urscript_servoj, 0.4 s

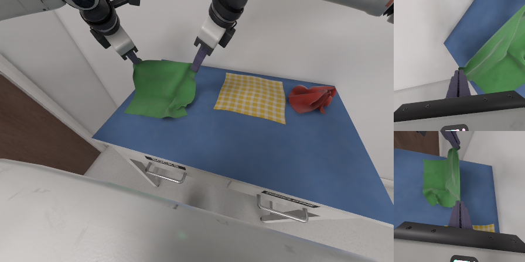R joints 110 2 -99 64 112 -62 158, 568 131 905, 24 43 -87, 97 -18 18, 2. L joints 118 62 -105 109 71 -80 -170, 563 357 904, 56 21 -80, -45 -73 -51, 2. Torso joints 185. Base. Head 14 54. Camera 141 18 1144, 57 14 -81, 25 -97 0
servoj([1.9267, 0.0351, -1.7360, 1.1187, 1.9547, -1.0787, 2.7636]) # right
rq_move(251) # right
servoj([2.0574, 1.0758, -1.8405, 1.9020, 1.2434, -1.3996, -2.9634]) # left
rq_move(251) # left
set_torso([0.185])
set_base([0.000, 0.000, 0.0000])
set_head([0.2479, 0.9478])

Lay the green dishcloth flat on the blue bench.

servoj([1.8869, 0.0134, -1.7386, 1.0544, 1.9436, -1.0712, 2.7180]) # right
rq_move(248) # right
servoj([2.0172, 1.0498, -1.8503, 1.8588, 1.2148, -1.3566, -2.9620]) # left
rq_move(247) # left
set_base([0.000, 0.000, 0.0002])
set_head([0.2465, 0.9480])
